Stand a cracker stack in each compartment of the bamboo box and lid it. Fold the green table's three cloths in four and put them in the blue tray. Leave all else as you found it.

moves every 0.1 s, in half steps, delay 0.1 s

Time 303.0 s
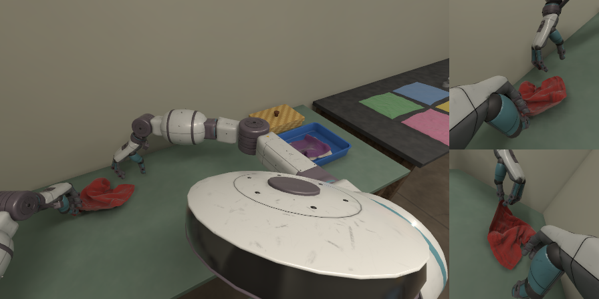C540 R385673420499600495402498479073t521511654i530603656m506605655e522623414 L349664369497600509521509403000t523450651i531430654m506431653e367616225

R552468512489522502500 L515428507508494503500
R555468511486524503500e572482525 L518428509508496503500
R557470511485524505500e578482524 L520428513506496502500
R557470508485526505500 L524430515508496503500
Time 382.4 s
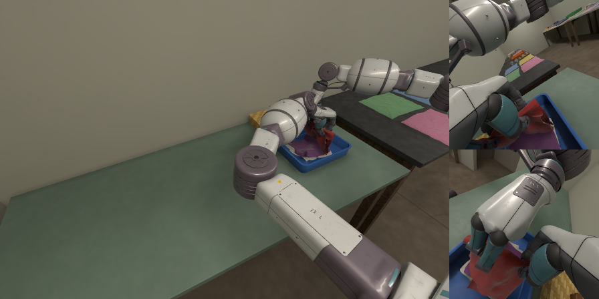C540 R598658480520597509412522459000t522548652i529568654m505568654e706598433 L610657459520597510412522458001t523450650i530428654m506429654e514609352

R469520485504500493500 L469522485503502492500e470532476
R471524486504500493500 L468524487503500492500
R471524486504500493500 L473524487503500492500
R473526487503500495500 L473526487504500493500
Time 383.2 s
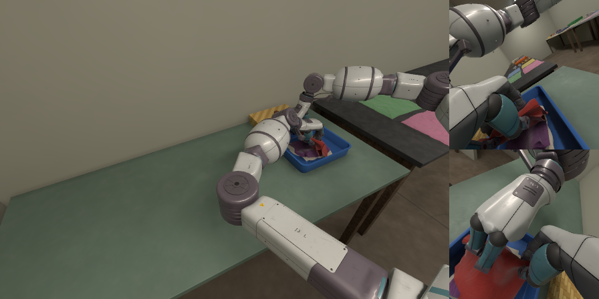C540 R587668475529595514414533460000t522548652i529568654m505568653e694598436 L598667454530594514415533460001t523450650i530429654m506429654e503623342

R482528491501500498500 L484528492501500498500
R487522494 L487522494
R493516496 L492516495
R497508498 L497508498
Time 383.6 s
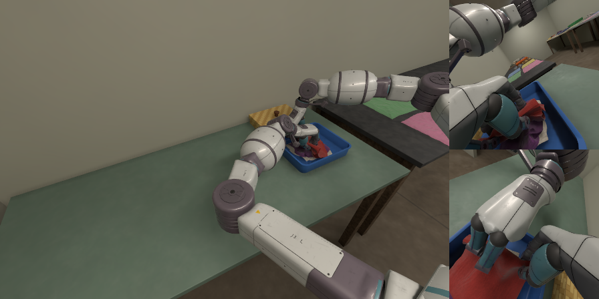C540 R583674473531594515415534460000t522548652i529568654m505568653e690599436 L595673452531594515415534460001t523450650i530429654m506429654e500628338

hold
hold
hold
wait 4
R505490503 L506490502499500502500
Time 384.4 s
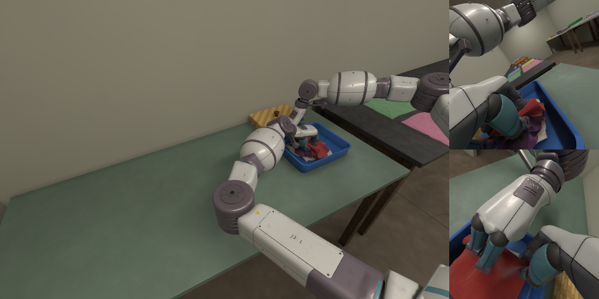C540 R583674473531594515415534460000t522548652i529568654m505568653e690600437 L595673452531594514415534460001t523450650i530429654m506429654e500628338

R510478506498500503500 L511478505500500504500
R518464509496500507500 L518462509497500508500
R527454510495500508500 L524452511496500509500e520442525
R534440514494500513500 L531438515494500513500e532424535
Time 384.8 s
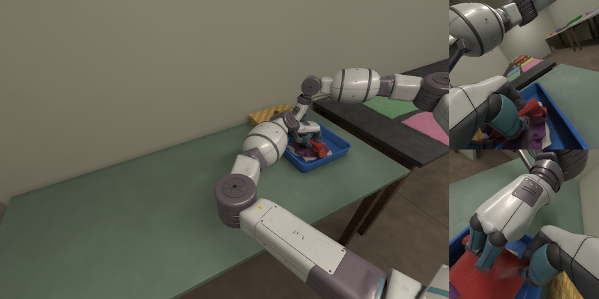C540 R586669474528595513414531460000t522548652i529568654m505568653e692599436 L597668453527595513414530459001t523450650i530429654m506429654e501624341

R535430515492500516500 L535432515492500516500e542412539
R535426515491500518500 L534426514491500518500e546412536
R529426514490500520500 L529424514490500520500e551414535
R521424511490500520500e533492490 L521422511490500520500e551416528
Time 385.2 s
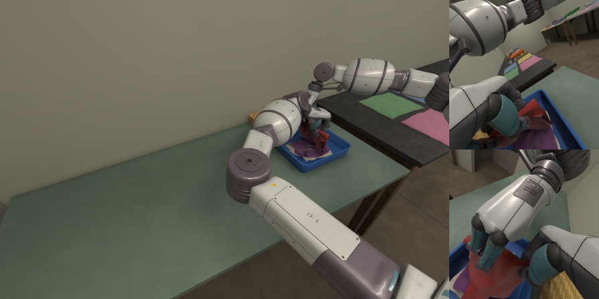C540 R592654477516598508411518458000t522548652i529568654m505568653e702598434 L604654456516598507411518458001t523450650i530429654m506429654e509607348

R513422506491500518500e522486492 L515418507493500519500e545416522
R497422498493500515500e510486495 L498420499494500517500e535430508
R482426491494500513500e496488500 L480426490494500513500e517442496
R461438482495500508500e480482501 L461436482496500509500e495454482
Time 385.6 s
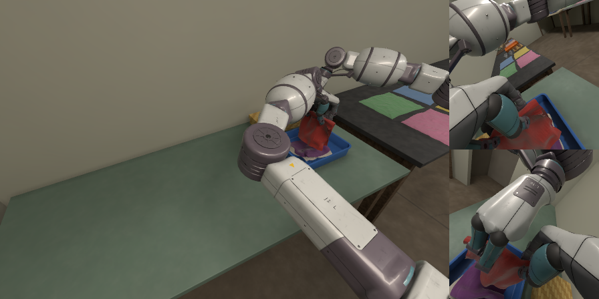C540 R592636477502600501409502458000t522548652i529568654m505568654e706595432 L604635456502600501410502457001t523450650i530429654m506429654e519588352

R447450475498500503500e466478504 L446448477e476466470
R437456472e458478506 L437456472e465480466
R436458471e456476505 L434458470e461484461
R434462470e453476503 L437462469e462488463
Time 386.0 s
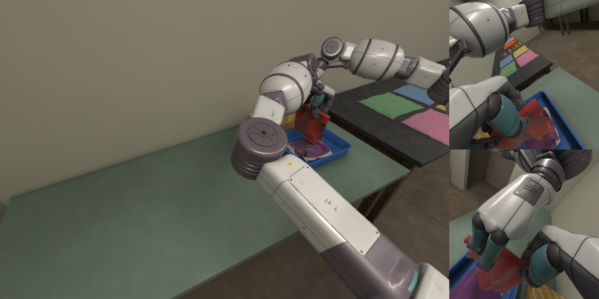C540 R582627472500600500409501457000t522548652i529568654m505568654e701592433 L593626451500600501410500457001t523450651i530429654m506429654e515583347

R434466470499500502500e452478505 L436466471e464488460
R433470471e450482504 L433470471
R430474469e450478501 L430474469
R428480468 L428480468
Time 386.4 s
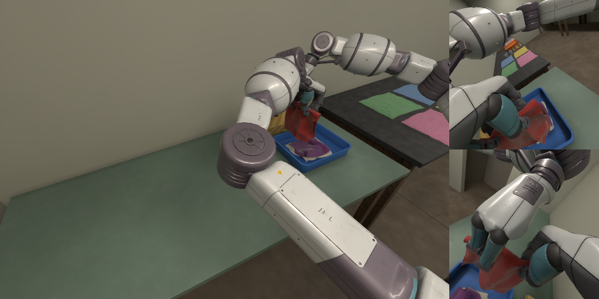C540 R568620466500600500409500457000t522548652i529568654m505568654e690587434 L580619445500600501410500457001t523450651i530429654m506429654e506580338

R428482468 L428482468
R427486470 L427486470e465506461
R427486470e440482497 L427486470e468500461
R428486471e439480494 L427486470e470498462
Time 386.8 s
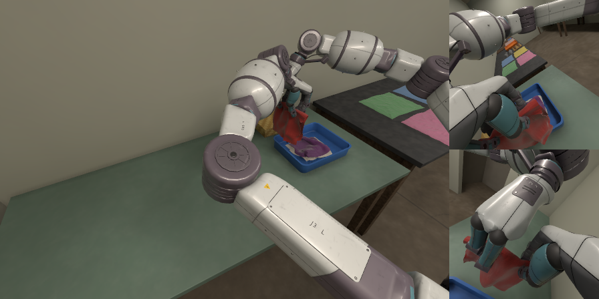C540 R552617459500600500410500457000t522548652i529568654m505568654e678584434 L564616438500600501410500457001t523450651i530429654m506429654e498581329

R428484468e441482493 L428484468e471500460
R428486468e436488492 L428486468e472502463
R427484470e435486489 L427484470e475500465
R427484470e434486488 L427486470e476502463
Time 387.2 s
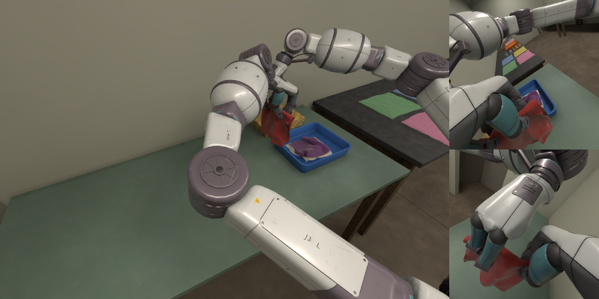C540 R537613453500600500410500457000t522548652i529568654m505568654e665580433 L549612432500600501409500457001t523450651i530429654m506429654e492581320

R427486470e433488486 L427486470e477504466
R427484470e434488484 L427486470e481500464
R428486468e435492482 L430486469
R430486469e435490479 L431486470
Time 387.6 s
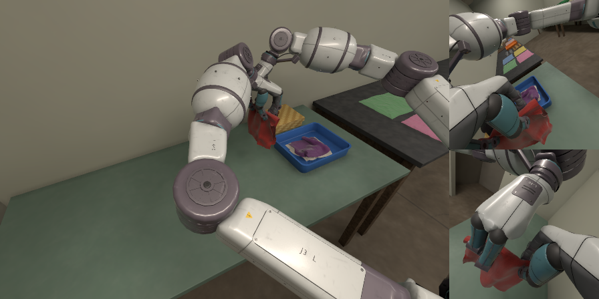C540 R522610446500600500409500458000t522548652i529568654m505568654e650578430 L533609425500600501410501457001t523450651i530429654m506429654e487582312

R435486472e436488478 L435486472
R442488475 L442488475
R454490480 L454490480
R466494486 L468494487
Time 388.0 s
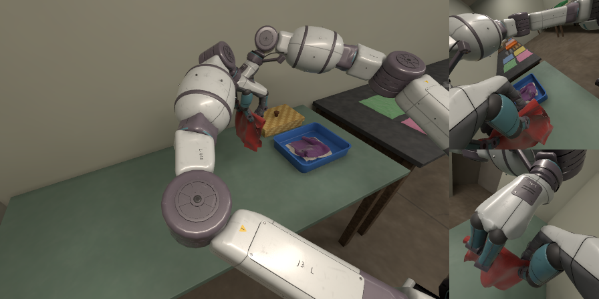C540 R508608441500600500410500457000t522548652i529568654m505568654e637576425 L520606420500600501410501457001t523450651i530429654m506429654e483582306

R478496493 L478496493
R491498496 L489498495
hold
R500498500
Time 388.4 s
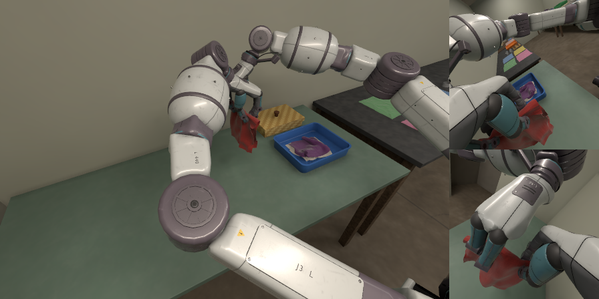C540 R504607439500600500409500458000t522548652i529568654m505568654e631576423 L516606418500600500410500457001t523450651i530429654m506429654e482583304

hold
hold
hold
hold
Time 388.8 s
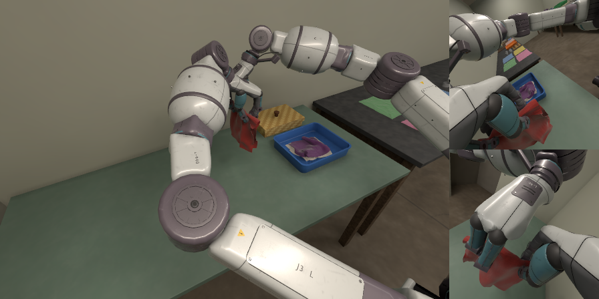C540 R504607439500600500409500458000t522548652i529568654m505568654e631576423 L516606418500600500410500457001t523450651i530429654m506429654e482583304

hold
Rt501511496i500492497m501501499
Rt500493500i500508500m500513501
Rt499479501i500516500m500514500
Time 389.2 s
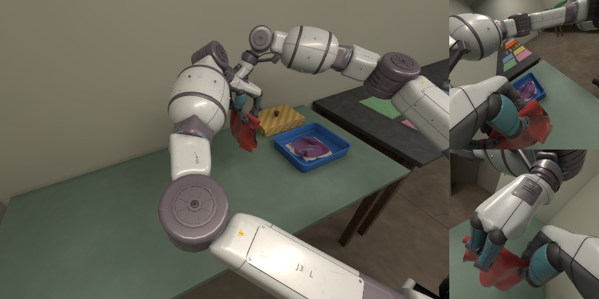C540 R504607439500600500409500458000t522548652i530568654m506570653e631576423 L516606418500600500410500457001t523450651i530429654m506429654e482583304

Rt499476502i500519500m500519501
Ri500517500
Rt500493500i500509500
hold
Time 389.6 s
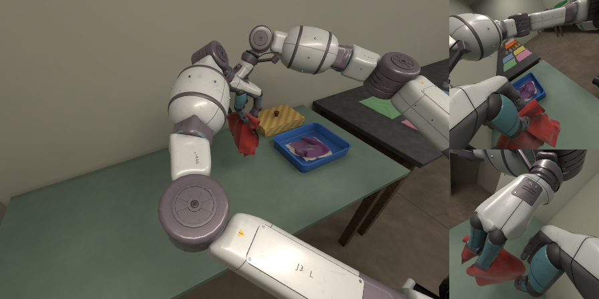C540 R504607439500600500409500458043t521526653i530589654m506590654e631576423 L516606418500600500410500457001t523450651i530429654m506429654e482583304

hold
hold
hold
hold
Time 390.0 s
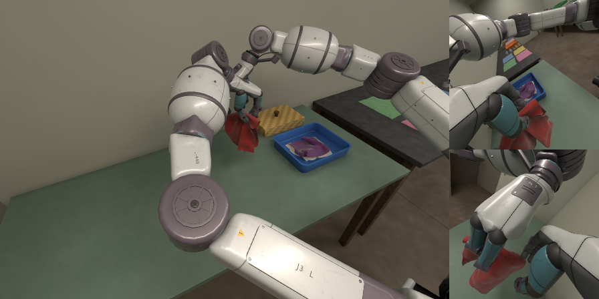C540 R504607439500600500409500458046t521525653i530591654m506591655e631576423 L516606418500600500410500457001t523450651i530429654m506429654e482583304

hold
hold
hold
hold
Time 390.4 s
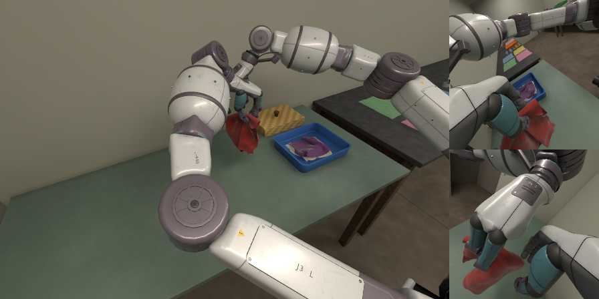C540 R504607439500600500409500458046t521525653i530591654m506591655e631576423 L516606418500600500410500457001t523450651i530429654m506429654e482583304

hold
hold
hold
hold
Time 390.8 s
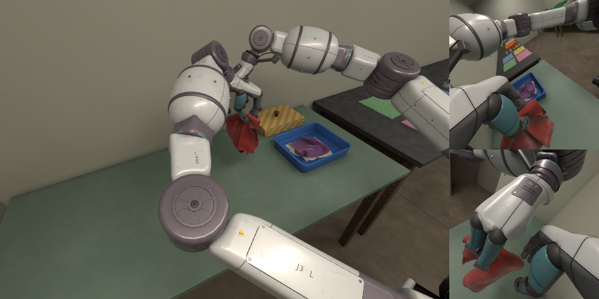C540 R504607439500600500409500458046t521525653i530591654m506591655e631576423 L516606418500600500410500457001t523450651i530429654m506429654e482583304

hold
hold
hold
hold
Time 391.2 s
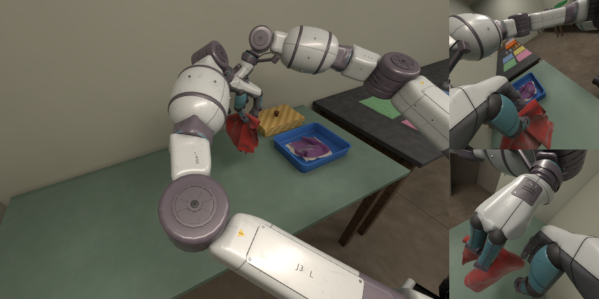C540 R504607439500600500409500458046t521525653i530591654m506591655e631576423 L516606418500600500410500457001t523450651i530429654m506429654e482583304

hold
hold
hold
hold
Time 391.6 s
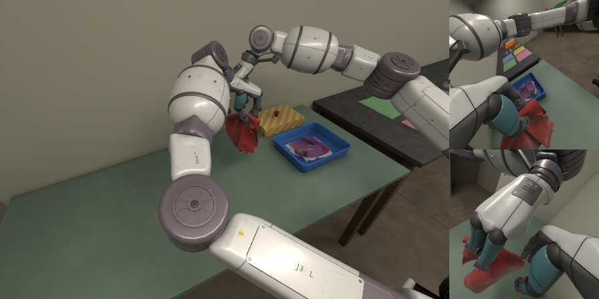C540 R504607439500600500409500458046t521525653i530591654m506591655e631576423 L516606418500600500410500457001t523450651i530429654m506429654e482583304

hold
hold
hold
hold
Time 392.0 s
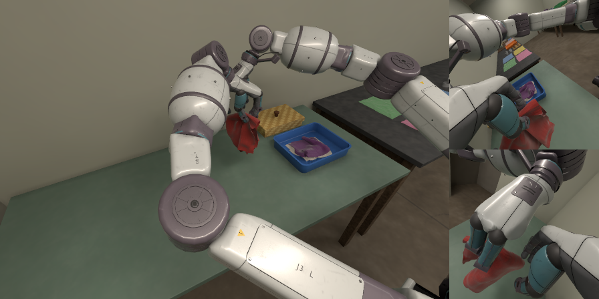C540 R504607439500600500409500458046t521525653i530591654m506591655e631576423 L516606418500600500410500457001t523450651i530429654m506429654e482583304

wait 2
R510490518498502499500t500501500m500499500 L491500496500492500500
R518480538495504497500t500503500i500497500m500498500 L481502493500484500500
R530478553487512494500t500505500i500498500e497498498 L479504491500474500500
R539484554481518493500t500501500i500500501e506498502 L484504495500468500500m500507497
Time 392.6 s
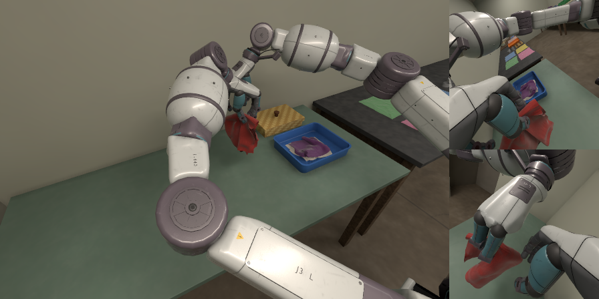C540 R506605443501600498409500459044t521526653i530590654m506590654e631576423 L514606417500600500412500452001t523450651i530429654m506429654e481583302

R544492550477522492500i500501500e517504506 L489502495501464498500
R543500540477524492500t500505499i500496499m500497499 L495500497501464498500e489488457
R543508533477526492500t500500501i500498500m500499500 L495502497500464500500
R542510527477526492500t500502500i500499500m500499500 L494502498502464501500
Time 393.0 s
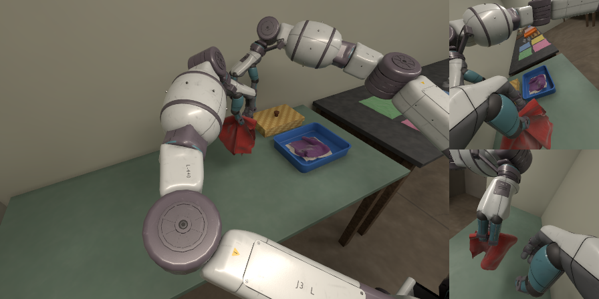C540 R515603452505598482404500473040t521529653i529589654m506588654e634576424 L511607416500600500427501432001t523450651i530429654m505429654e479582294

R542512527477526492500t500497501i500501501m500501501 L494500498503464499500e495482463
R540510526477526492500m500501500 L497500498501464498500
R539510525475526494500t500498500 L497500498501464498500
R536512521474526495500 L498502499502464501500
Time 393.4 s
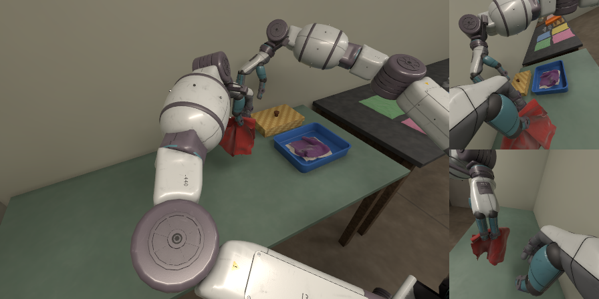C540 R524604457505593465400502492040t521528653i529588655m506588655e642579428 L510607416501600501447501415001t523450651i530429654m505429654e478578286

R536516518476526497500e547512519 L496502500502464501500
R534518514476526497500 L498500499502464501500e497496482
R527518510477526499500 L498500499502464501500e493512488
R523522508476526501500e558542521 L497502498500464500500e494514491
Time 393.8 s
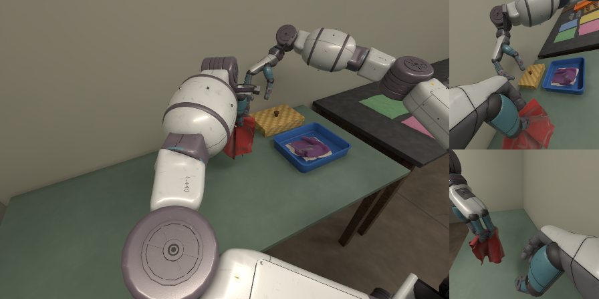C540 R531607460499585448401506511041t521527653i529588655m506588654e652583432 L510607416500600502471502404001t523450651i530429654m505429654e478575282

R521524504476526504500 L496502500500464500500
R519526503476526504500 L497504501500464500500e500496496
R518522497476528504500 L500500500502464501500t501485494e498504499
R515526495477528506500 L499500497502464501500
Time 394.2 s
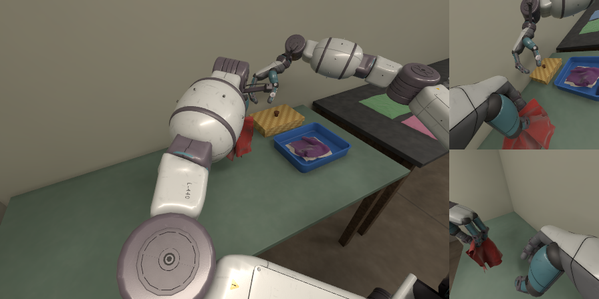C540 R535612461487575435404508528041t521527653i529588655m506588654e664590435 L509608416500600502498502400000t523450651i530429654m505429654e477576280

R511528490477526506500 L498502499502464501500e501500506
R508528491477526506500 L498500499500464500500e500508512
R503528488477528506500 L497502501499464502500
R499532483478528508500 L497504501499464502500
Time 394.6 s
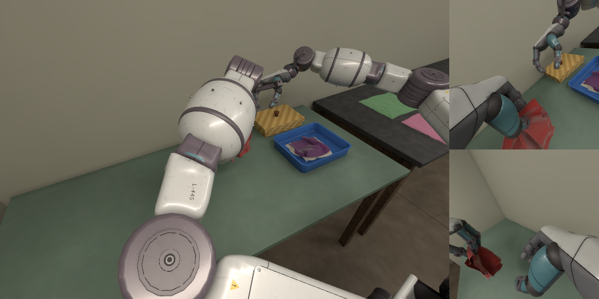C540 R536616459471563428411510545041t521527653i529588655m506589654e678595437 L509608416500600503524503403000t522450651i530429654m505429654e477577281

R491530477477528509500 L500500500501466503500
R482530472477526509500 L501502498502466501500e509490520
R469530463479526510500 L500502500500466500500e505502525
R459530457482524510500 L497502501500468500500
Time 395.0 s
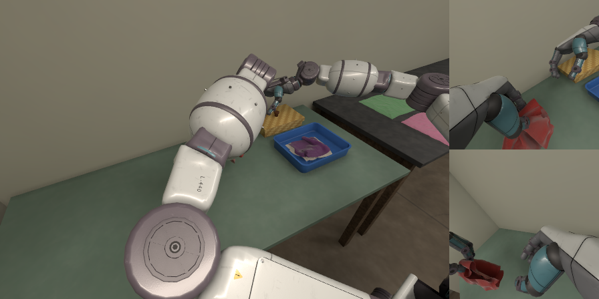C540 R534622454453548426421514560041t521527653i529588655m506589654e687600437 L508608416499600503548504412000t522450651i530429654m505429654e478575284

R463524465486518507500e503498499 L498502499499476502500
R474514474490512505500e498492499 L501500498499484502500
R488506485 L501500498499490502500
R496502495499502502500
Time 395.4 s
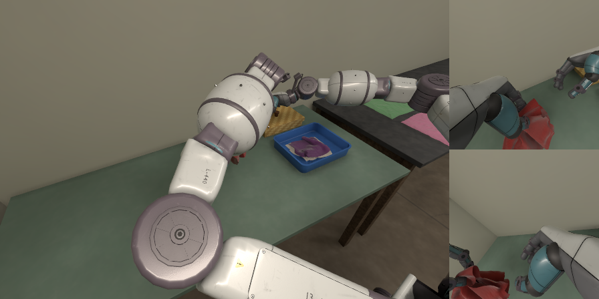C540 R526627447440538429429517568041t521527653i529588655m506589654e688601437 L508609415498600503563503423000t522450651i530429654m505429654e480574288

hold
hold
hold
hold
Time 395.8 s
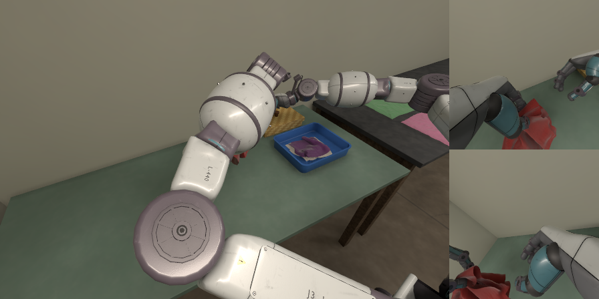C540 R526627447440537429430517569041t521527653i529588655m506589654e688601437 L508609415498600503565504424000t522450651i530429654m505429654e480574288

hold
hold
hold
hold
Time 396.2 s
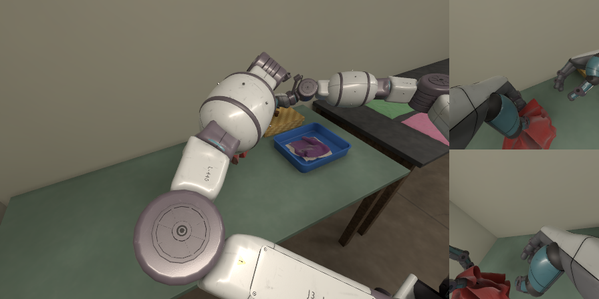C540 R526627447440537429430517569041t521527653i529588655m506589654e688601437 L508609415498600503565504424000t522450651i530429654m505429654e480574288

hold
hold
hold
hold
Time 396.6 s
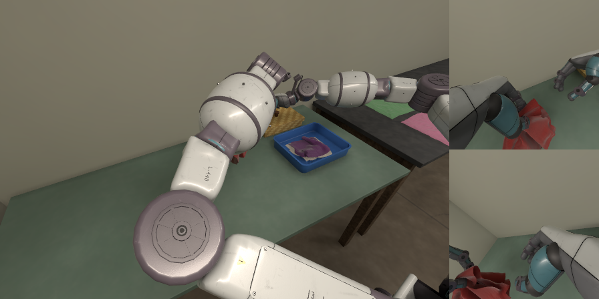C540 R526627447440537429430517569041t521527653i529588655m506589654e688601437 L508609415498600503565504424000t522450651i530429654m505429654e480574288

hold
hold
hold
hold
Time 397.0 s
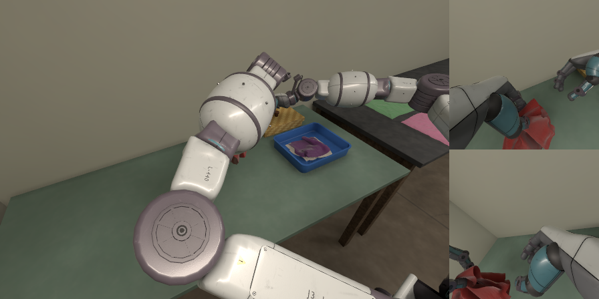C540 R526627447440537429430517569041t521527653i529588655m506589654e688601437 L508609415498600503565504424000t522450651i530429654m505429654e480574288

hold
hold
hold
hold
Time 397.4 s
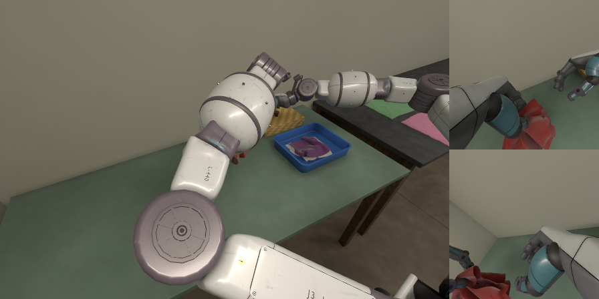C540 R526627447440537429430517569041t521527653i529588655m506589654e688601437 L508609415498600503565504424000t522450651i530429654m505429654e480574288

hold
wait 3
R495504492t500501500i500498500
R489510484501500503500t500504500i500494500m500496500
R480514475501500506500t500508500i500494500m500493500
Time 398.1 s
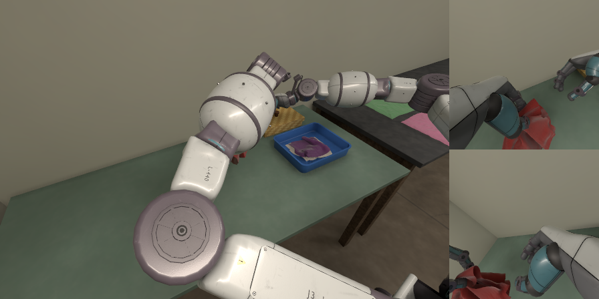C540 R525627446440537429430517569040t521528653i529588655m506589654e688601437 L508609415498600503565504424000t522450651i530429654m505429654e480574288

R478518472500498507500t500510500i500494500m500490500
R477518469499498509500t500504500i500494500m500495500
R478518467501498510500t500503500m500496500
R477516469502498508500i500497499m500499500
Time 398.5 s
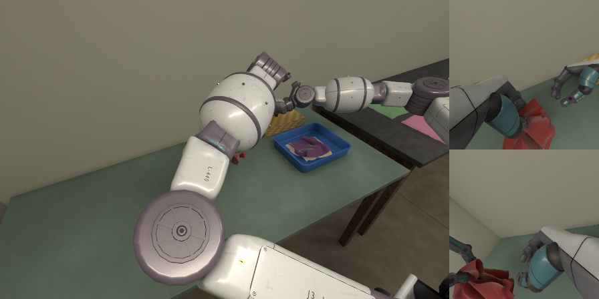C540 R521630440439534429428514568023t521536653i529580655m506579654e686605438 L508609415498600503565504424000t522450651i530429654m505429654e480574288

R478516472500498507500t501507498i500495498m500497499 L500500500
R482512476t500502500i501500500m500499500
R489510484500500504500t500502500i500499500
R495504492t500505499i500497500m500499500
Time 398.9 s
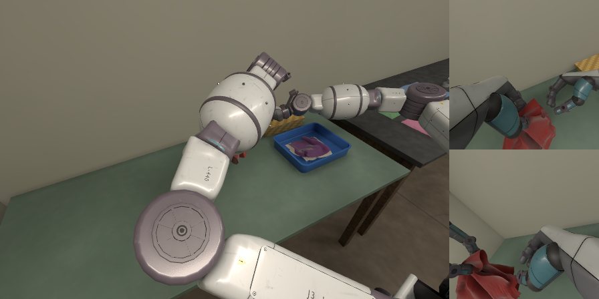C540 R517634434438531428427510567015t522541652i530575654m506577654e683610438 L508609415498600503565504424000t522450651i530429654m505429654e480574288

Rt499499500i500501500m500500501
Rm500500501
Rm500501500
hold
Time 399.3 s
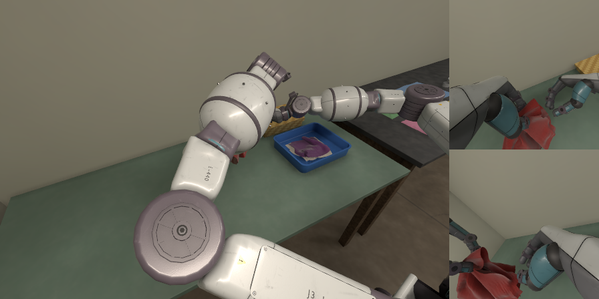C540 R516634433437531428427509568016t521540653i530576654m506577655e683611438 L508609415498600503565504424000t522450651i530429654m505429654e480574288

hold
hold
hold
hold
hold
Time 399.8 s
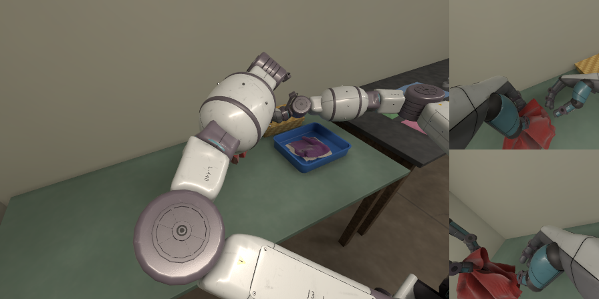C540 R516634433437531428427509568018t521539653i530577654m506578654e683611438 L508609415498600503565504424000t522450651i530429654m505429654e480574288

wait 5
R498500496e496486500
R494500494e496486500
R490500489e493492500
R488502485
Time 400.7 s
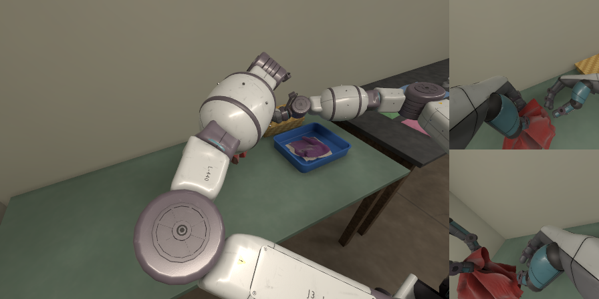C540 R515634433437530428427509568018t521539653i530577654m506578654e682609438 L508609415498600503565504424000t522450651i530429654m505429654e480574288

R485500486
R487500487
R488500485
R488500485
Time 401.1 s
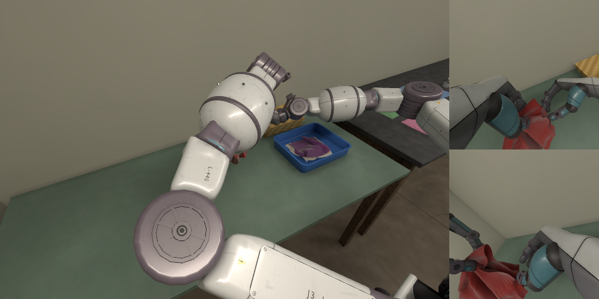C540 R512634430437530428427509568018t521539653i530577654m506578654e680608438 L508609415498600503565504424000t522450651i530429654m505429654e480574288

R487498487
R489498488
R490500489
R494502491
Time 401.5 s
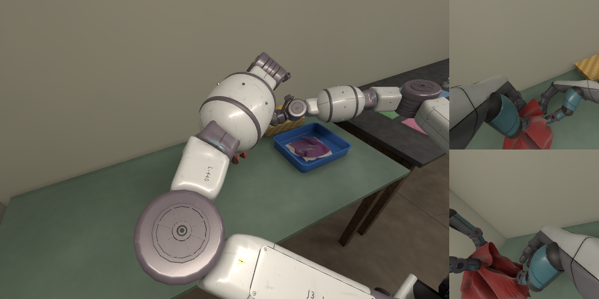C540 R510634427437531428427509568018t521539653i530577654m506578654e678606438 L508609415498600503565504424000t522450651i530429654m505429654e480574288

hold
R500500500
hold
hold
hold
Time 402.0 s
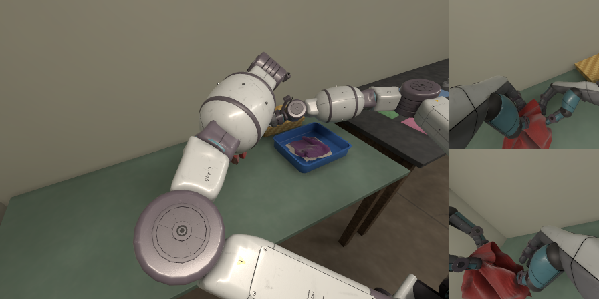C540 R509634426437531428427509568018t521539653i530577654m506578654e677606438 L508609415498600503565504424000t522450651i530429654m505429654e480574288

hold
R506500506t500497500i500503500m500502500
R513500513500498500500t500494500i500506500m500505500
R520500520t500491500i500509500m500508500
R523500524500496500500t500491500i500508500m500508500
R525502523500494500500
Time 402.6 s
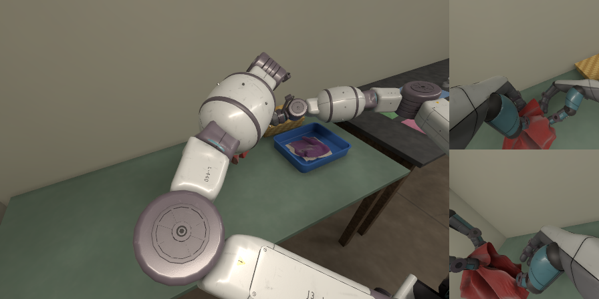C540 R512634428438531428426509567029t521533653i530583654m506583654e679608438 L508609415498600503565504424000t522450651i530429654m505429654e480574288

R528508520499490502500
R524512503497482505500m500501500e510578499
R519518489496476507500e499588497
R515522484496476507500e492588495
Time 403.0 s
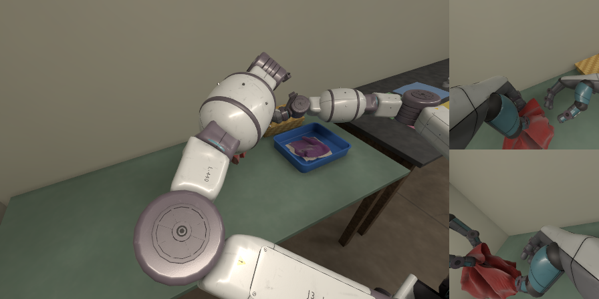C540 R517635431443529423421508561040t521528653i530588654m506588654e682619438 L508609415498600503565504424000t522450651i530429654m505429654e480574288

R512518481496478507500e488580492
R509514482497482505500e485562493
R506508487498486503500e489536495
R503504495e492518497
